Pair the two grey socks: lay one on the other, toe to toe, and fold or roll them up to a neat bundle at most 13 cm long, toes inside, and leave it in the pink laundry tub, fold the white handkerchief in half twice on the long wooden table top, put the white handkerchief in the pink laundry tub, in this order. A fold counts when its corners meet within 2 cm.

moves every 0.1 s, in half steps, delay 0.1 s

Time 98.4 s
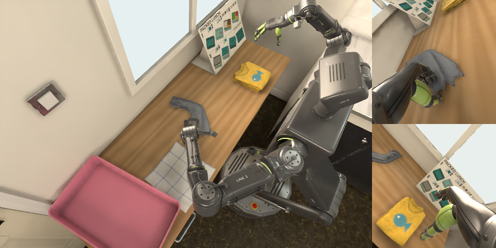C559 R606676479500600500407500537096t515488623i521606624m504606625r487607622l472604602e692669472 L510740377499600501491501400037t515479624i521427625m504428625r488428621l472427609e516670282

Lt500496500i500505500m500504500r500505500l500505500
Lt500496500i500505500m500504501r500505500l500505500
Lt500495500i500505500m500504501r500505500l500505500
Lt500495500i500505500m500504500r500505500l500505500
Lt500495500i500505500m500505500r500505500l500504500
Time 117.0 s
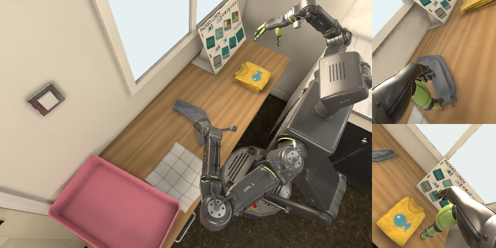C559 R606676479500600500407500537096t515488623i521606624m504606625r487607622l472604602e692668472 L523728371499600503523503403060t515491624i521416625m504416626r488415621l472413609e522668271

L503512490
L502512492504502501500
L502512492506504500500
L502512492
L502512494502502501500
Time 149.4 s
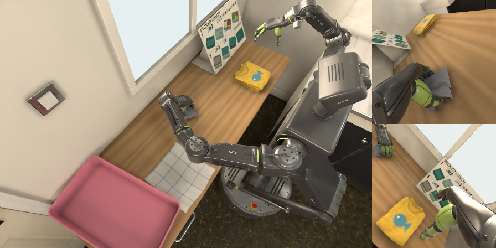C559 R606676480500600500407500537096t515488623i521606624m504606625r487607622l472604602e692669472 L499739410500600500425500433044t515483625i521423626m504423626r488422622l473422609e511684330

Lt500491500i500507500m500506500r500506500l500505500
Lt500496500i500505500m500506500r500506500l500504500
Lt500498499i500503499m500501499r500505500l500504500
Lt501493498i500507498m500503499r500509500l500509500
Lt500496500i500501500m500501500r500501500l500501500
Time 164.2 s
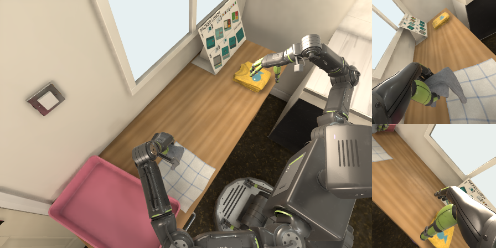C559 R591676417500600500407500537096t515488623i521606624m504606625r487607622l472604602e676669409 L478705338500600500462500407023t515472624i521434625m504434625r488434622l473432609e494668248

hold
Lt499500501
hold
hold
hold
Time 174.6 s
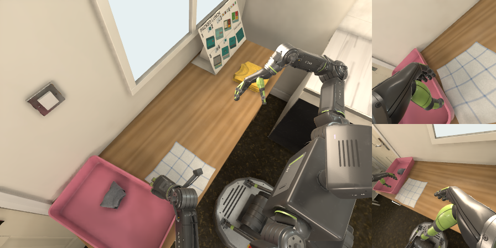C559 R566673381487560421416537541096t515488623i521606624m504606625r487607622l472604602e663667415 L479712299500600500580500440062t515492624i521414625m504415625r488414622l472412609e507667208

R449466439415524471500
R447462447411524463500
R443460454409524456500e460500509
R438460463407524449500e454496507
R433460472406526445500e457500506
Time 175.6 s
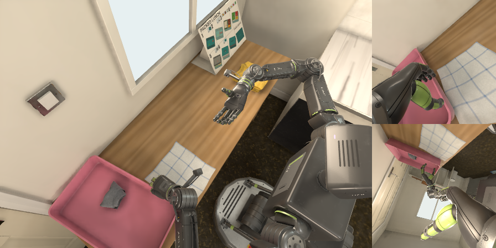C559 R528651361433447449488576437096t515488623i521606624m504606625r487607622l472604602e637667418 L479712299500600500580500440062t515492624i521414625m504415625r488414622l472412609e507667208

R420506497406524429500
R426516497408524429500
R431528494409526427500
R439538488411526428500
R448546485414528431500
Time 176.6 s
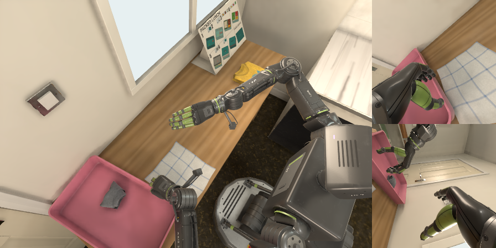C559 R494675357420558515449448431096t515488623i521606624m504606625r487607622l472604602e607659410 L479713299500600500580500440062t515492624i521414625m504415625r488414622l472412609e507667208

R510556474446546449500e459476471
R517552478455550453500e461474470
R523548480462550458500e463474468
R526540483470550462500e464474466
R531534488477550466500e468476468
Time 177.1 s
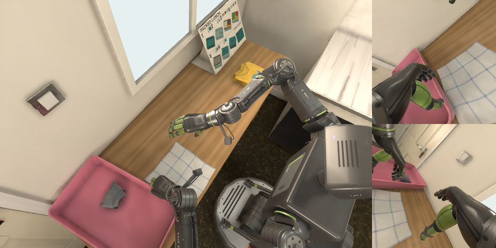C559 R498692350462592504408463489096t515488623i521606624m504606625r487607622l472604602e596652402 L479713299500600500580500440062t515492624i521414625m504415625r488414622l472412609e507667208

R533528489481548472500e474476469
R534524491486544475500e476478470
R533518495492540479500e479480473
R530512496495536482500e480484475
R530510498498532485500e482486476
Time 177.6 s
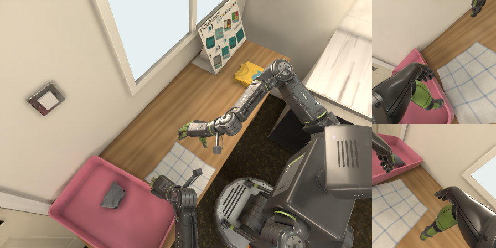C559 R507700347488599499407490535096t515488623i521606624m504606625r487607622l472604602e589646395 L479712299500600500580500440062t515492624i521414625m504415625r488414622l472412609e507667208

R527506500499528489500e487486480
R523504500500522492500
R518502501502518492500
R515500500502514494500
R510500501
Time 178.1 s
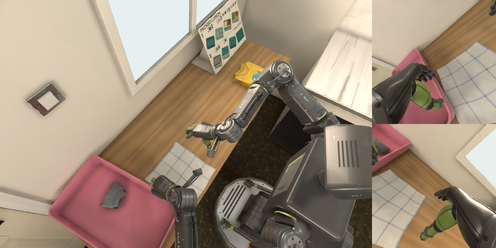C559 R514703347499600500418499557096t515488623i521606624m504606625r487607622l472604602e586643390 L479713299500600500580500440062t515492624i521414625m504415625r488414622l472412609e507667208

R506498500500502500500
R504498501
hold
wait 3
R504496499
hold
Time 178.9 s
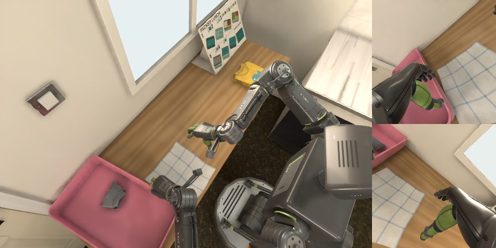C559 R515703347500600500420500560096t515488623i521606624m504606625r487607622l472604602e586643389 L479713299500600500580500440062t515492624i521414625m504415625r488414622l472412609e507667208

hold
R504498501
hold
R502500501t500505501i500495501m500494500r500494500l500496502 Lt500495500i500506500m500506500r500506500l500505500
R499506498t500512501i500488501m500488500r500488500l500491505 L503500503i500510500m500510500r500510500l500510500
R495514496t500513501i500486501m500488500r500488500 L504504507502500501500t500495500i500505500m500505500r500505500
R493518496502500501500t500513500i500489500m500488500r500488500l501494503 L505506510t500496500i500505500m500505500r500505499l500503499
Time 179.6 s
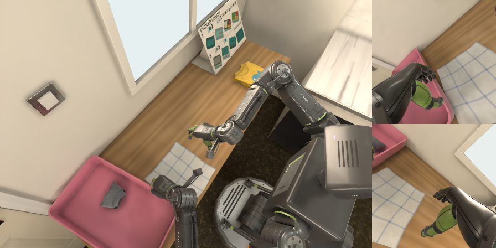C559 R515704346500600500420500560085t515497624i521596626m504598625r488598622l472598606e586643389 L479713299500600500580500440051t515488624i521422625m504422626r488422622l473420610e507667208

R492520493t500512500i500489500m500488500r500488500l501491503 L507508511t500496500l500501500
R490522493t500512500i500489500m500488500r500488500l501490502 L507508512501500502500t500496500r500502500
R488524492501500502500t500512500i500489500m500488500r500488500l500489501 L506508514i500502500
R488528492t500504500i500499500m500499500r500495500l500493500 L508510515t501490499i500506499m500503499
R490528493t501515498i500493499m500497499r500495500l500494500 L506510514501500502500t500499500i501500500m500500499
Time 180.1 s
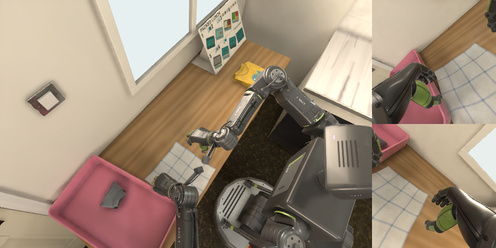C559 R511710345499600501420498560049t515515624i521579626m504579625r488579622l473583609e582647387 L480716303499600501580502440042t515482624i521425625m504425626r488424622l473422610e506667210

R490528493501500502500t500502500i500496500m500496500l500495500 L506512514i500498500m500499500
R490528493t500501500m500495500e485512487 L507514512
R491530495t500503500i500497500m500499500e486514490 L505516510502500501500
R493530496499500502500t500499500i500500499m500499500e488516492 L504518507
R497530497i500501500 L504522507
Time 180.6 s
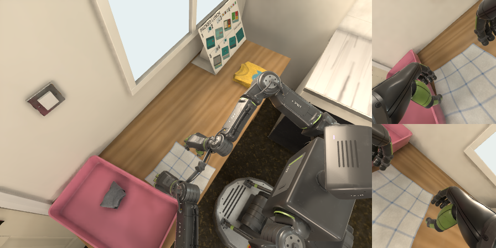C559 R508719343498600502420497560038t515522624i521574625m504576625r488576622l473577609e577651384 L481720306498600502580503440041t515481624i521425625m504425625r488424622l473422610e504668213

R499530498 L504524507
R499530498501500502500 L505526506501500502500
R499532498 L503528503
R501532498 L502530501e498504506
R502530501 L502530501
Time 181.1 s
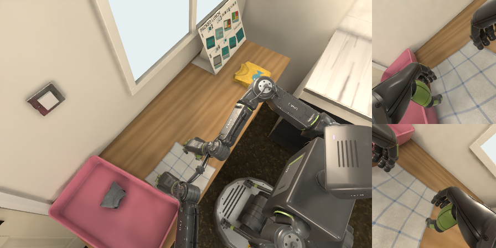C559 R507728342497600503420496560041t515519624i521575625m504575625r488576622l473577609e575656383 L481728307497600503580504440042t515481624i521425625m504425625r488424622l473422610e503670215

R504530501 L502526501
R504526501 L502526501
R502524501e495508496 L502526501
R502524501 L502524501
R502518501 L502518501500498500500
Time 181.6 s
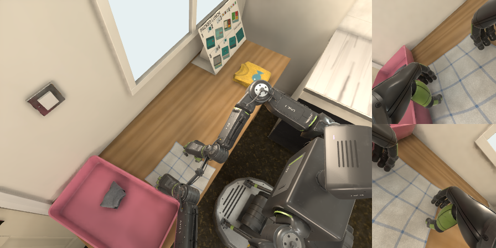C559 R507736342497600503420496560041t515519624i521575625m504575625r488576622l473577609e573661382 L481736307497600503580504440042t515481624i521425625m504425625r488424622l473422610e502672216

R502516501 L502514501
R502514501 L504512501
R504514499 L504510501
Rt500499501 L502508501
L500508500
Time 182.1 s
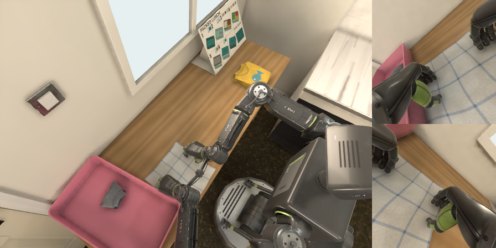C559 R507739342497600502420496560040t515520624i521575625m504575625r488576622l473577609e573663382 L482739307497600503580504440041t514481624i521425625m504425625r488424622l473422610e501673217

R501514502t501497501
Lt502501500
Rt501503501i500495500m500495500r500495500l500495500 Lt502496500i500505500m500505500r500505500l500503500
R503510503 L500506500t501496500
R503508503i500495500m500495500r500495500l500495500 Li500505500m500505500r500505500l500504500
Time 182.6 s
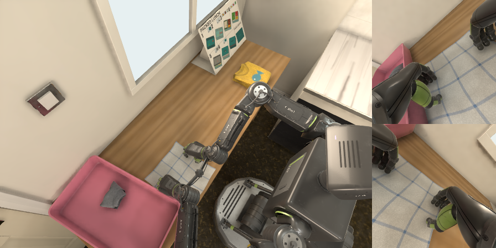C559 R507739342497600502420497560037t514521624i521573626m504573625r488573622l473575609e573663382 L482740307497600503580504440038t514481624i521427625m504427625r488427622l472424610e501673217

Rt501504500i500496500m500496500r500496500l500497500 Li500504500m500504500r500504500l500504500
R501508504t501508498i500496499m500498499r500494500l500494500 Lt501496500l500504500
Rt502520495i500491498m500496499r500494500
Rt503528491i500487496m500494498l500496500 Li500501500r500505500l500507500
R501504502t502520493l500498500 Lt502486498i500506499m500503499r500505500
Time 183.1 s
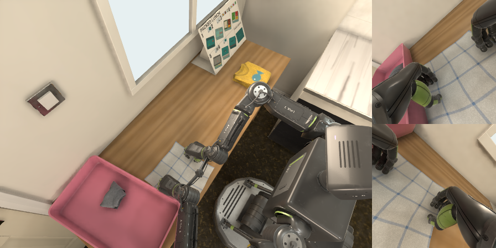C559 R507739342497600502420496560016t516534622i521563624m504567624r488565622l472567609e573663382 L482739307497600503580504440033t514480624i521432625m504432625r488432622l472429610e501673217

Rt500504500i500497500m500497500r500497500l500497500 Lt503475494i500512497m500506498r500505500
Rt499490504i500502501m500500501r500497500l500496500 Lt504470490i500515495m500509497r500503500l500503500
Rt499488505i500503502m500501502r500496500l500496500 Lt500505502i500494501m500497501r500495500l500497500
Rm500500502r500497500l500497500 Lt499517505m500493502
Rt499493502m500501501 Lt499521506i500488503m500493502l500495499
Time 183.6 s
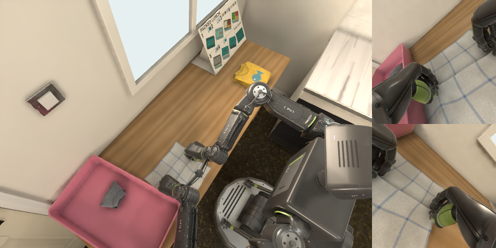C559 R507739342497600503420496560008t516538622i521560624m504563624r488560622l472562609e573663382 L481740307497600503580504440010t515463621i521440623m504437624r488435622l472434610e501673217

Rm500500501r500498500l500498500 Lt500517503l500495499
Rt499495502 Lt500515502i500499500l500497500
Lt500513502l500499500
hold
Rr500499500 Ll500501500
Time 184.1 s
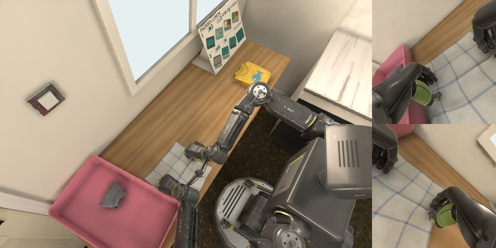C559 R507739342497600503420496560011t516536623i521561625m504562625r488558622l472560609e573663382 L481739308497600503580504440030t515477625i521432625m504432625r488432622l473429609e501673217

Rl500499500
Lt499506501
hold
Lt499505501
R502504501495500494500 L503506497498500499500t499504500
R499504502491500489500
R501504502493500489500 Lt499504500
R502504501495500494500 L503506497
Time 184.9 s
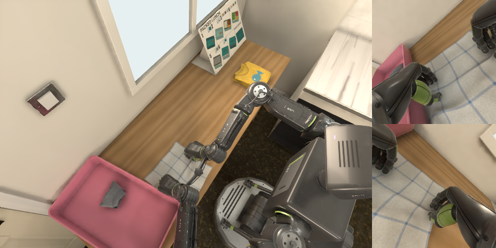C559 R506739342500600500420501560012t515535623i521561625m504562625r488557622l472559609e573664383 L481739308497600502580504440030t515477625i521432625m504432625r488432622l473430609e501673217

R504504499 Lt499503500
Lt499502500
Lt499502501
Ri500500501m500500501 Lt499501501i500501500m500502500r500503500l500502500
Rt501508498i500496500m500498500 Lt499496500i500504500m500505500r500506500l500505500
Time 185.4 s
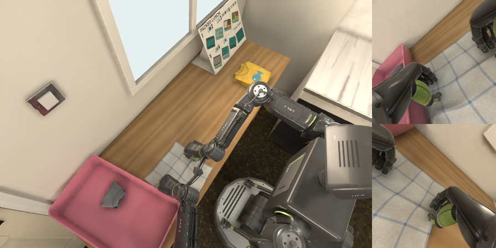C559 R506739342502600498420503560014t515532624i521561625m504562625r488557622l472559609e573664383 L481739308497600502580503440029t515476625i521432625m504432625r488432622l473430609e501673217

Rt502519493i499490497m500495498r500499500 Lt500494500
Rt503528488i499485494m500492497l500499500 Lt500494499i500504500m500505500r500506500l500505500
Ri499488495r500498500 L501506498500500500500t500494499i500504500m500505500r500506500l500505500
Rm500496499l500498500 Lt500494499i500504500m500505500r500506500l500505500
Rt503513494i500489496m500497499r500498500 Li500504500m500505500r500506500l500505500
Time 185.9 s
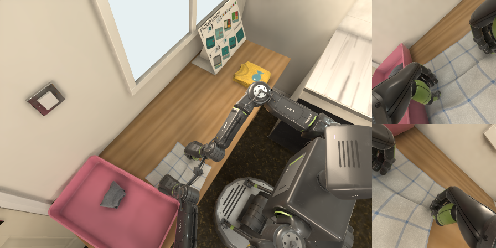C559 R507739342503600498420503560000t515548619i520555623m504554623r488556622l472558609e573664383 L482740307498600502580503440017t515471624i521438625m504440625r488441622l473437609e501673217

Rt504514494i500488496l500498500 Lt500496500i500504500m500505500r500506500l500505500
Rm500497499r500498500 Lt500496500i500504500m500505500r500506500l500505500
Rt504515493i499487495m500496499r500498500l500498500 Lt500496500i500504500m500505500r500506499l500505500
Rr500498500 Lt500495500i500505500m500505500r500506499l500505500
Rt504516492i499486494r500498500l501498500 Lt500494500i500505500m500505500l500505500
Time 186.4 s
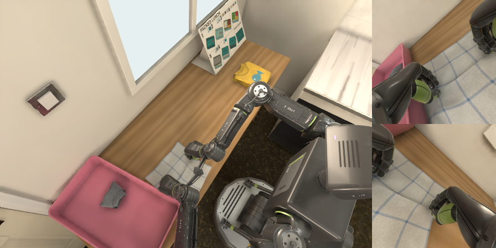C559 R507739342503600498420503560000t515549619i521555624m504553623r488553622l472555609e573664383 L482740307498600502580503440007t515468624i521444625m504447626r488450622l473445609e501673217

Rm501496499 Lt500494500i500505500m500505500l500505500
Lt500492500i500505500m500504500
Rl500499500 Lt500491500i500506499
Ri498485494m500496498 Lt500490499
Lt500489499
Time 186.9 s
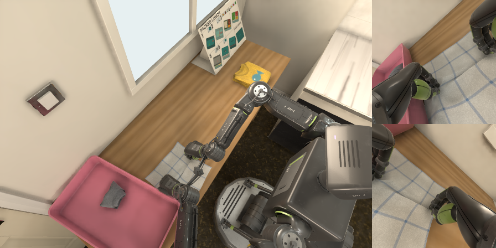C559 R507739342503600498420503560000t515550619i522555624m504552623r488551622l473553609e573664383 L482739307498600503580503440000t514463626i521451625m504453626r488454621l473451609e501673217

Rr500499500 Lt501487496i499504499m500502499
Lt503476490i499510496m500506497
Lt504465484i498518492m501509495
Lt505465483m501508495
Rt504517492
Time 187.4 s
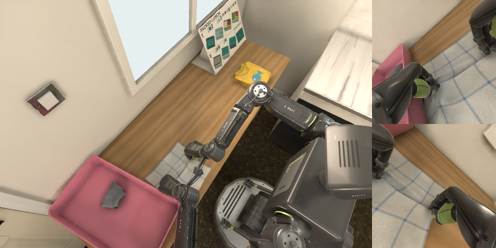C559 R507739342502600498420503560000t515549620i521554624m504552623r488550622l472553609e573664383 L482740307498600502580503440000t513456625i521452625m504455625r488454621l473451609e501673217

hold
Rm500496498l500499500
Rt504517491i499485494m501495498r500499500 Li498518491
hold
Ri498484494
Rl500499500 Lt506470485
Rt503518491m500495498
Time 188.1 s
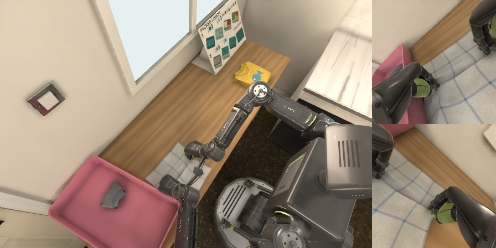C559 R507739342502600498420503560000t515550620i522553625m505552624r488549622l472552609e573664383 L482740307497600502580503440000t513454624i521451625m503455625r488454621l473451609e501673217

R507494504502500501500m500494498r500499500 L503490503499500498500
R512478510505500504500i498484493 L508472509495500494500
R516464517m500494497l500499500 L514458517t505476488i498517492m502506496
R519460520501500502500t504519490m500494497r500499500e520466516 L519458520t505478490i498516493m502506497
R516470515e514478510 L516470515t505474488i498518492m502507496
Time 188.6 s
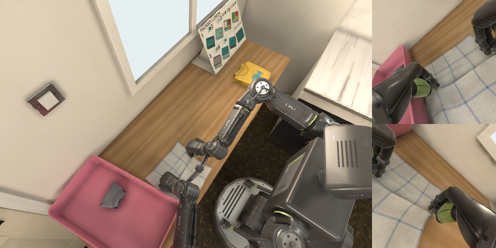C559 R509734345501600500420501560000t515550620i523553625m504551624r488549622l472550609e575661385 L483734310500600501580500440000t513453624i521450626m502454625r488454621l473451609e501671219

Ri496484493e505492504 L508486507t505472486i497520491m502508496
Rr500503500l500503500 Lt502504501i499499500m502496500r500496500l500496500
R500498500
Ri499482492
Rt504514493i500484494m501495498 Lt501498498i500504498m500499500
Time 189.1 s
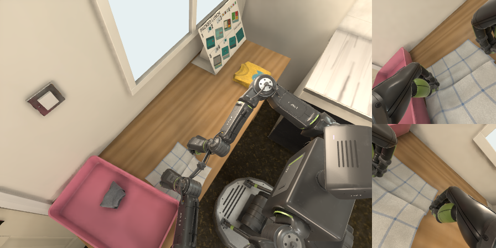C559 R510732346500600500420500560000t514550621i520555626m504551624r488550622l472553609e577658386 L484732311500600501580500440000t514455624i521447626m504451625r488450621l473448609e500670220

Rt503506497i502489496m500498499 L504498501t501496498i500505498
Rt502497500i502494498m499500500 L506498502t500499499i500503499m499499500
Rt500492501i500497499m499501500
Ri500499500m500501501
Lm500498501
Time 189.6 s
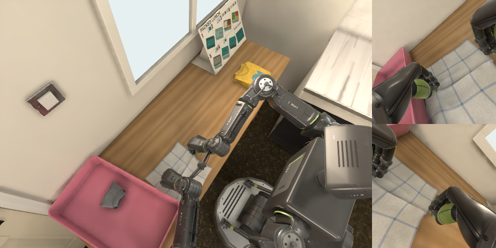C559 R510732346500600500420500560000t514545621i521553626m503552624r488551622l472553609e577658386 L485732311500600501580500440000t514455623i522448626m503451624r488450621l473447609e500670221

Ri500499500 Lt500500499
Rt501507498i499495498m500498499 Li500502499
Rt500496502i500499500m500498500
R502498499t500485502i500511501m500512500r500514501l500512500 Lt500500499i500501500m499497501r500499501l499499500
R497498495t501476502i500521501m499520500r500519500l500518501 L499498498t500509501i501493502m498489502r499491501l498492501
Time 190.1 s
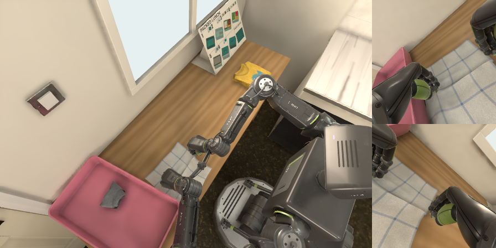C559 R510732346500600500420500560000t514542622i522553626m503552625r488551622l472553609e577658386 L485732311500600501580500440000t514456623i522448625m503450625r488450621l473447609e500670221

R494498492m501518500l499518500 L497498495t500522502i502481502m499483502r499480501l498483501
R495498490i500512499m501511500r500509499l501512500 L496498493t500528501i500476500m500480500r500476500l500480500
R495498490501500502500t500497500r500506500 L496498493m501481499r501484499
R495498490r500504500 L495500494t500510499i498490498m501488499r501491499l501490499
R495500490t500501501i499500500 L497502495t501503500l501494499
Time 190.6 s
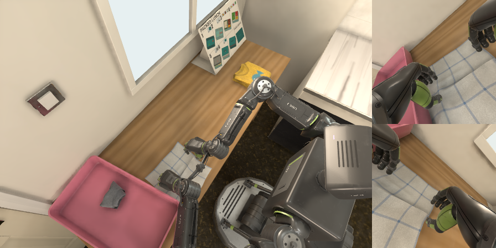C559 R508732344500600501420499560039t515520624i522574626m504573625r488572622l473575610e575658384 L483732310500600501580500440044t514483624i523424626m503425626r487425622l472425610e500670219

R495502490 L497504495501500502500m501499500
R495504490 L495506494l500498500
R494504492 L498506493t500499500
R496506493 L498506493t501499500i499501500
R499510496 L499508498
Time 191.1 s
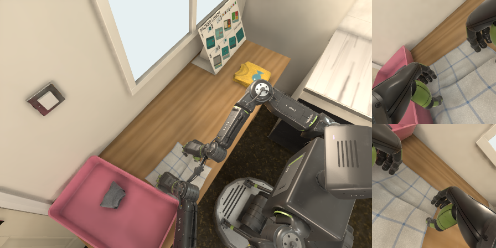C559 R505733341500600501420499560038t515521625i521574626m504573625r488574622l473575610e573660382 L482734308499600501580502440047t514484624i522422625m504422626r488422621l472420609e501671217

R501512498501500502500 L500510500
R502510501 L502512501
R502510501500500500500e498518501 L502512501
R502510499e498528506 L502510501
R502510501e500524506 L502508501
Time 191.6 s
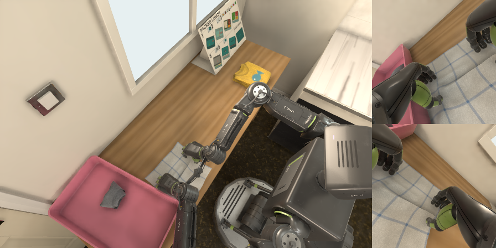C559 R505737341499600501420499560038t515521625i521573626m504573625r488574622l473575610e572663381 L481737308499600501580501440046t515484624i521423625m504422626r488422621l472420609e501672217

R502508501 L502506501
R504506501 L504506499
R502504501 L504504501
R502504501 L502504501e499494504
hold
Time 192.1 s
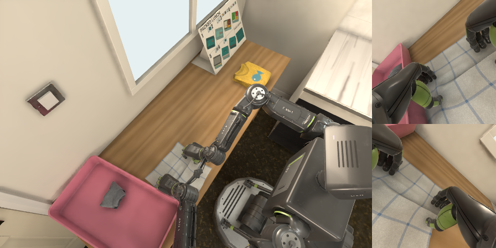C559 R505739341499600501420498560038t515520625i521573626m504573625r488574622l473575610e572666382 L482740308499600501580502440046t515484624i521423625m504422625r488422621l472420609e501673218

hold
hold
Rt501504500i500496500m500498500r500497500l500499500 Lt500498501i500503500m500503500r500502500l500502500
R504504501t501506500i500493500m500495500r500495500l500497500 Lt500495500i500505500m500505500r500505500l500505500
Ri500493500m500495500r500494500 L502502501i500505500m500505500
Rt500506500i500493500m500495500r500494500l500496500 Lt500495500i500505500m500505500r500505500l500505500
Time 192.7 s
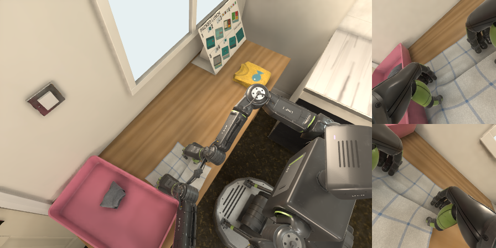C559 R505739341499600501420499560031t515523625i521568626m504570625r488570622l473573610e572666382 L482740308499600501580501440041t515482624i521426625m504426625r488426621l473423609e501672218

Rt500506500i500493500m500495500r500494500l500496500 Lt500495500i500505500m500505500r500505500l500505500
Rt500506500i500493500m500495500r500494500l500495500 Li500505500m500505500r500505500l500505500
Rt500506499i500493499m500495500r500494500l500495500 Lt500495500i500505500m500505500r500505500l500505500
Rt500507499i500493499m500495500r500494500l500494500 Lt500494500i500506500m500505500r500505500l500505500
Ri500494500m500495500r500494500l500494500 Lt500494500i500506500m500505500r500505500l500505500
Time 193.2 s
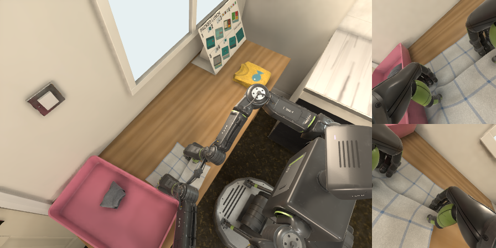C559 R505739341499600501420499560015t515530625i521558625m504562625r488560622l472566610e572666382 L482740308499600501580501440031t515480625i521434626m504434626r488433621l473431609e501672218

Rt500504500i500495500m500495500r500494500l500494500 Lt500493500i500506500m500506500r500505500l500505500
Rt500504500i500495500m500495500r500494500l500494500 Lt500492500i500506500m500506500r500505500l500505500
Rt500504500i500494499m500495500r500494500l500494500 Lt500492500i500506500m500506500r500505500l500505500
Rt500505500i500494499m500495500r500494500l500494499 Lt500491500i500506500m500506500r500505500l500505500
Rt500505500m500495500r500495499l500494499 Lt501490499i500506500m500506500r500505500l500505500
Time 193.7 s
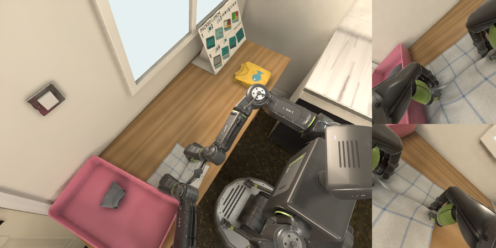C559 R505739341499600501420499560002t515535624i521550625m504555626r487551622l472557610e572667382 L482739308499600501580501440016t514475625i521444626m504443626r488441622l473439609e501672218

Rt500506500m500494500l500494500 Lt501489499i500506500m500506500r500505500l500505500
Rt500501499m500494499l500495500 Lt501489499i500507499m500506500r500505500l500505500
Rt501511497i499495498m500496498 Lt500491499i500506498m500506499r500505500l500505500
Rt503523492i499489496m501494497 Lt500490499r500505500l500505500
R502504501t504533486i498484493m501492495 Lt501492498i500501499m500502499r500505500l500505500
